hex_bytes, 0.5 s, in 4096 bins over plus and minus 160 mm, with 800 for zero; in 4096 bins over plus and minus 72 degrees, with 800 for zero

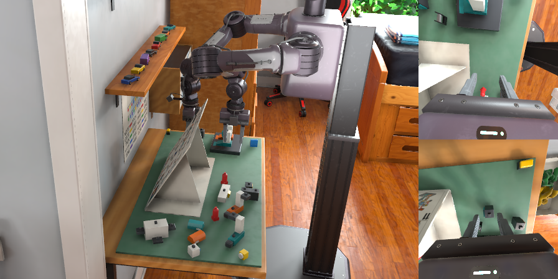R -49 880 1838, 0 100 0, 10 0 100, 40. L 129 815 1647, 0 100 0, 99 0 -15, 51. Base. Camera 954, 2 45 89, 100 -4 0

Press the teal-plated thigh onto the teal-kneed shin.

7FE7FB9B78017FD80DB0180080080080080080089B800800800
